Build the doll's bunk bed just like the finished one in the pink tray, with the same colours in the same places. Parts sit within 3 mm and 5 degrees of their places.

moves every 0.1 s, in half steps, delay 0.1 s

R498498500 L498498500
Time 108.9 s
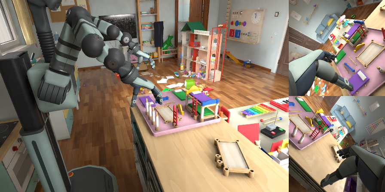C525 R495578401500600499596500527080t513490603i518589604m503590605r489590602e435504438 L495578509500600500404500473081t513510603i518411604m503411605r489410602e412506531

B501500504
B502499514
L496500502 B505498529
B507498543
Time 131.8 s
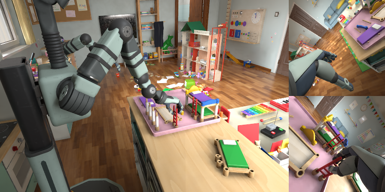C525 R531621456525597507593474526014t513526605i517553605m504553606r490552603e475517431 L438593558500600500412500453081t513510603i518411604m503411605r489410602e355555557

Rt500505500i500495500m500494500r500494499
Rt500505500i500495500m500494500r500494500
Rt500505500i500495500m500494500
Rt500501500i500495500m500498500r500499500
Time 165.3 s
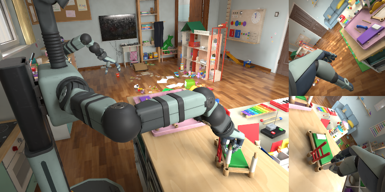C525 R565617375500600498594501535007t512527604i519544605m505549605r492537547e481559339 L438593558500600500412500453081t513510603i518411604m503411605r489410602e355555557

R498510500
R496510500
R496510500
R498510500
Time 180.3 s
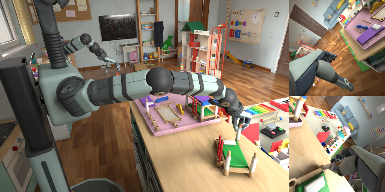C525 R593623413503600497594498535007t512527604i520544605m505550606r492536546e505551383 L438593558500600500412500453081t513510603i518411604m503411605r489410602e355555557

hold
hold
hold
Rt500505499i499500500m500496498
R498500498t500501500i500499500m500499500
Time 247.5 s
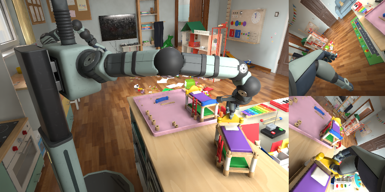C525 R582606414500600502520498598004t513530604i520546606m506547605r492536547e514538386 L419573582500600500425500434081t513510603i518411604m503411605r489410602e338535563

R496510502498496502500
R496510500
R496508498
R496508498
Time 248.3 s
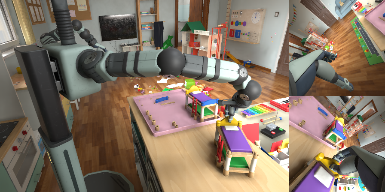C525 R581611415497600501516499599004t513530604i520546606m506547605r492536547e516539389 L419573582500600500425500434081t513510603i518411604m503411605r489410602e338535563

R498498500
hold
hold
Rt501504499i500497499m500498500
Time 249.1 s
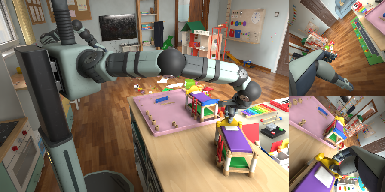C525 R582611415497600501516499599006t513528605i520547606m505547605r492536547e516540389 L419573582500600500425500434081t513510603i518411604m503411605r489410602e338535563

Ri500502500m500502500
Rt500495500i500506500m500506500r500500501
R496498498t500492500i500510500m500508500r500499504
Rt500494500m500507500r500498505
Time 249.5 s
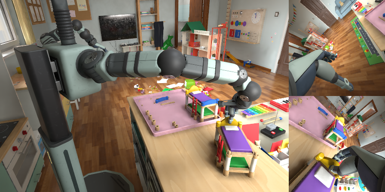C525 R582611415497600501516499599017t513524605i520553606m505554605r492535549e516540389 L419573582500600500425500434081t513510603i518411604m503411605r489410602e338535563

Rt500497500r500498505
Rr500499504
Rr500500503
R498488500
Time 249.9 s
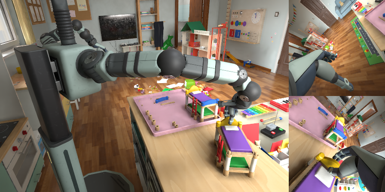C525 R581611415497600501516499599024t513521605i519558606m505557605r492533554e516540389 L419573582500600500425500434081t513510603i518411604m503411605r489410602e338535563

R498474500
R498454500
R496438500
R488440515500496500500
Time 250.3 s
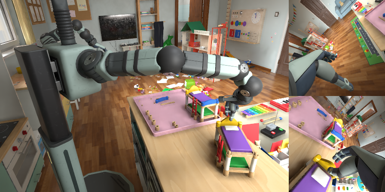C525 R582605415498600501516499599024t513521605i519558606m505558605r492534555e515537389 L419573582500600500425500434081t513510603i518411604m503411605r489410602e338535563

R476456541500492500500
R463476566500488500500e493492491
R453492587500486500500
R448504596500484500500
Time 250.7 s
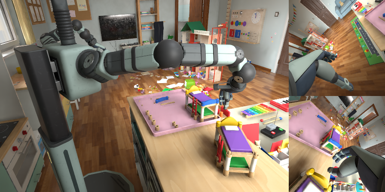C525 R576598425498600501510499599024t513521605i519558606m505558605r492534555e514532388 L419573582500600500425500434081t513510603i518411604m503411605r489410602e338535563

R446508600500484498500
R446512598500484498500
R446516598500484500500
R446518598500482500500
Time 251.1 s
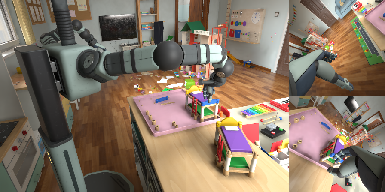C525 R564601448498600500497500600024t513521605i519558606m505558605r492534555e514533388 L419573582500600500425500434081t513510603i518411604m503411605r489410602e338535563

R448520598500482500500
R448522598502484500500
R448522598502484500500
R448522596502484500500e524504560
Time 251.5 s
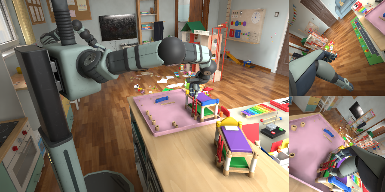C525 R555605466498600500486500599024t513521605i519558606m505558605r492534555e517531394 L419573582500600500425500434081t513510603i518411604m503411605r489410602e338535563

R448524596500484500500
R448526596500484500500
R448526596502484500500
R450528596502484500500
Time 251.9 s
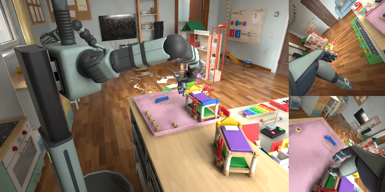C525 R544610487498600499474500597024t513521605i519558606m505558605r492534555e521531408 L419573582500600500425500434081t513510603i518411604m503411605r489410602e338535563

R449530594500484498500
R449530594500484498500
R449532594502484500500
R449534594502484500500e497536591
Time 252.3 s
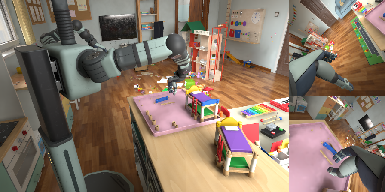C525 R534617507499600499463501593024t513521605i519558606m505558605r492534555e523533426 L419573582500600500425500434081t513510603i518411604m503411605r489410602e338535563

R451538592500484500500e490540596
R454540583500486500500
R459538573502488500500
R469536553502490498500
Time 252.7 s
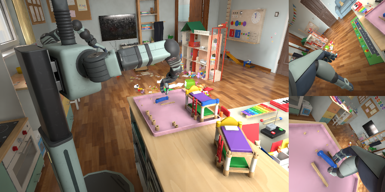C525 R524625526499600499453501588024t513521605i519558606m505558605r492534555e521540445 L418573583500600500425500434081t513510603i518411604m503411605r489410602e338535563

R481532532
R492522515502498500500
hold
R500500498
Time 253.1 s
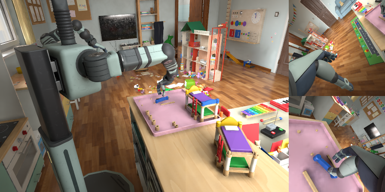C525 R521631533499600499450500587024t513521605i519558606m505558605r492534555e518546454 L418573583500600500425500434081t513510603i518411604m503411605r489410602e338535563

hold
hold
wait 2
R501498494
hold
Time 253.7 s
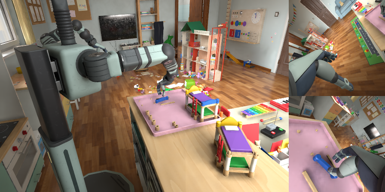C525 R521631533499600500450500587024t513521605i519558606m505558605r492534555e518546454 L418573583500600500425500434081t513510603i518411604m503411605r489410602e338535563

hold
hold
R498514496500500498500
R495528494500502496500
R495532494
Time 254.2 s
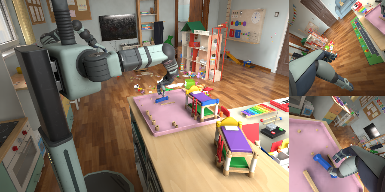C525 R521632532500600500450500587024t513521605i519558606m505558605r492534555e518546454 L418573582500600500425500434081t513510603i518411604m503411605r489410602e338535563

R500524496
R500514496
hold
hold
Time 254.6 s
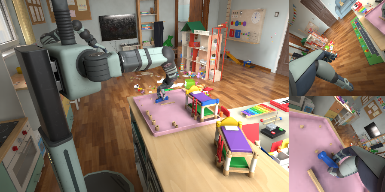C525 R520637532501600499451501587024t513521605i519558606m505558605r492534555e518549455 L418573582500600500425500434081t513510603i518411604m503411605r489410602e338535563

Rt500502500i500497500m500498500
Rt500506500i500494500m500495500
Ri500494500m500495500
Rt500505500i500493500m500494500
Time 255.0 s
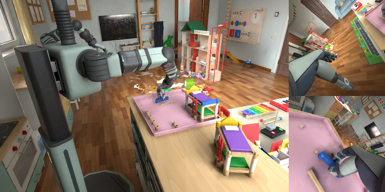C525 R520637532501600499451501587015t513525605i520553606m505553606r492534555e518549455 L418573582500600500425500434081t513510603i518411604m503411605r489410602e338535563

R500500498t500505500i500493500m500494500
Rt500505500i500493500m500494500
Rt500505500i500493500m500494500
Rt500500499i500497499m500494500
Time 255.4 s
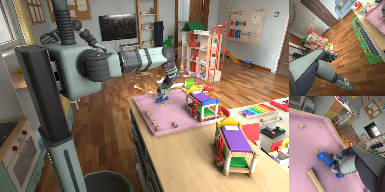C525 R520638532501600499451501587006t513529605i520547606m505548606r492534555e518549455 L418573582500600500425500434081t513510603i518411604m503411605r489410602e338535563

Rt500505498i500496498m500498498
Rt501511496i499496498m500498497r500500498
R500496498t501512497
R500484498m500497498r500500497
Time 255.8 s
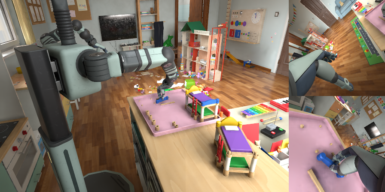C525 R520638532501600499451501587004t513530604i520545606m505547605r492534554e518549455 L418573582500600500425500434081t513510603i518411604m503411605r489410602e338535563

R501470494500502500500t501509497i499495498
R506454479500514500500r500500498
R512444459500526500500
R523440433500544500500r500500498
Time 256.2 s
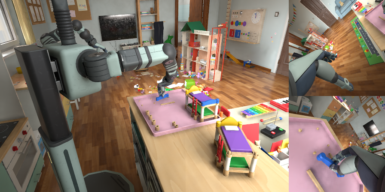C525 R522629528501600499459501591004t513530604i520545606m506547605r492534551e521543449 L418574583500600500425500434081t513510603i518411604m503411605r489410602e338535563

R529446414500556500500e524468385
R530454406502562502500r500500498e516478382
R532462402500564502500e506482387
R532466404500564500500
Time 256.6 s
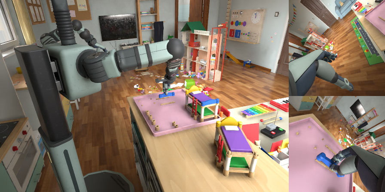C525 R528620510500600499501501600004t513530604i520545606m506547605r492534549e524537424 L419573582500600500425500434081t513510603i518411604m503411605r489410602e338535563

R532468406500566500500t502509497r500501499
R530472406500564500500
R530474406500564500500
R530476406500564500500r500501499
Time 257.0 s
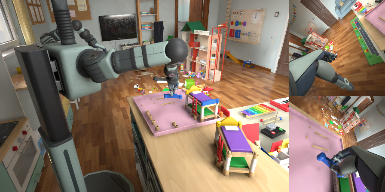C525 R534614493500600500541500591004t513530604i520545606m506547605r492535548e522535409 L418573582500600500425500434081t513510603i518411604m503411605r489410602e338535563

R532478406498564500500
R532480406498564500500
R530480406500566500500
R530480406500566500500e484506463
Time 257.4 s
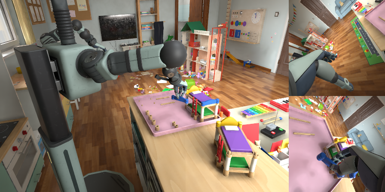C525 R542609471500600500581500558004t513530604i520545606m506547605r492536547e517534393 L419573582500600500425500434081t513510603i518411604m503411605r489410602e338535563

R532482404500566500500
R532482406498564500500
R532482406498564500500
R532486406498566500500e493480495
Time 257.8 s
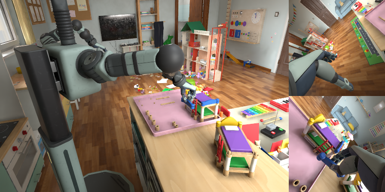C525 R547606454500600500598500521004t513530604i520545606m506547605r492536547e515536389 L419573582500600500425500434081t513510603i518411604m503411605r489410602e338535563

R530488406498566500500e492464499
R530486406498566500500e492456505
R530486406500566500500e491456507
R532488406500566500500e491452513
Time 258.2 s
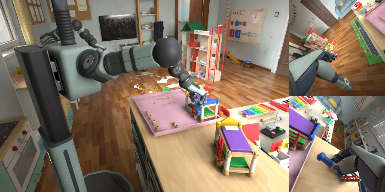C525 R554603435500600500597500474004t513530604i520545606m506547605r492536547e513531387 L419573582500600500425500434081t513510603i518411604m503411605r489410602e338535563

R532490406498564500500e492450517
R530490406498564500500e495452527
R530492406498566500500e498452534
R530494406500564500500e502458542
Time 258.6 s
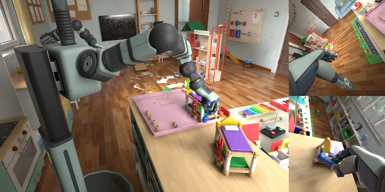C525 R562601413500600499570500429004t513530604i520545606m506547605r492536547e511519392 L419573582500600500425500434081t513510603i518411604m503411605r489410602e338535563

R530496406500564500500e507466548
R530498406498564500500e514480555
R530502406498564500500e521496562
R530506406498564500500t503509497i498494498r500501499e528518557
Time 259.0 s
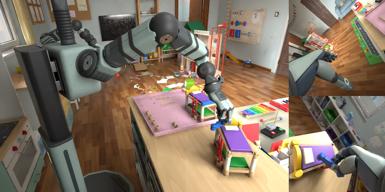C525 R568601396500600499536499407004t513530604i520545606m506547605r492536547e512514399 L419573582500600500425500434081t513510603i518411604m503411605r489410602e338535563

R531508408500562500500
R527516417500558500500
R522524425500550500500
R515526448500534500500
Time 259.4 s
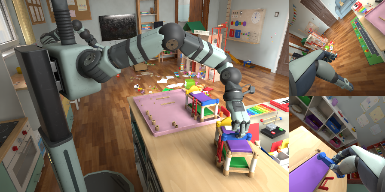C525 R575604376499600499489499401004t514530604i520546606m506547605r492537546e521527411 L419573582500600500425500434081t513510603i518411604m503411605r489410602e338535563

R507526469500520498500
R501516488
hold
R498498500
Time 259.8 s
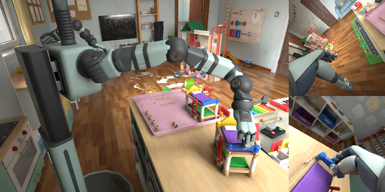C525 R576608372499600499480499402004t514530604i520546606m506547605r492537546e523534413 L419573582500600500425500434081t513510603i518411604m503411605r489410602e338535563

hold
hold
hold
hold
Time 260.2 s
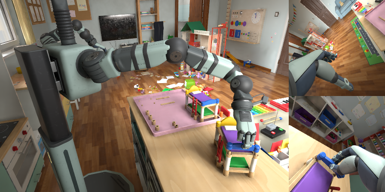C525 R576608372500600499480499402004t514530604i520546606m506547605r492537546e523535413 L419573582500600500425500434081t513510603i518411604m503411605r489410602e338535563

R496498500500502500500
R494498501
Rt501509498
hold
hold
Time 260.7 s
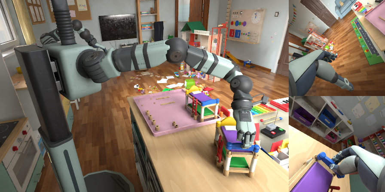C525 R576608372499600499480499402004t514530604i520546606m506547605r492537546e523535413 L419573582500600500425500434081t513510603i518411604m503411605r489410602e338535563

R498498498496498498500
R500502496491494493500
R500506498491492491500
R498508498
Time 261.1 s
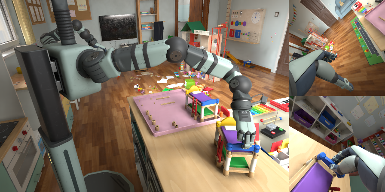C525 R577609372502600495482496402004t513530605i520546606m506547605r492537546e522533411 L419573582500600500425500434081t513510603i518411604m503411605r489410602e338535563

R498508498
R498510498
R498512500
R498512500
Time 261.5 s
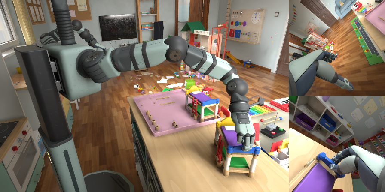C525 R577611372504600494483495402004t513530605i520546606m506547605r492537546e522534411 L419573582500600500425500434081t513510603i518411604m503411605r489410602e338535563

R498508498
hold
hold
Rt501508497i499494498m499497499
